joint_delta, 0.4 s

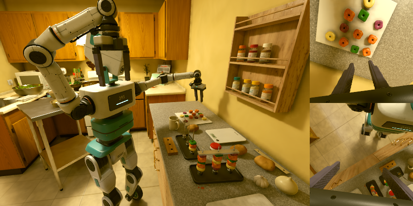R joints 169 24 -128 75 -26 115 -139, 323 -185 1383, 0 0 -100, 0 100 0, 128. L joints 121 73 -115 59 -97 91 -124, 445 694 1061, 8 24 -97, -95 30 0, 43. Torso joints 392. Base. Camera 779 -590 1487, -51 79 -33, 84 54 -2

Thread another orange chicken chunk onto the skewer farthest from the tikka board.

R500500500501500500500500 L425555487533499404513500 B500500500
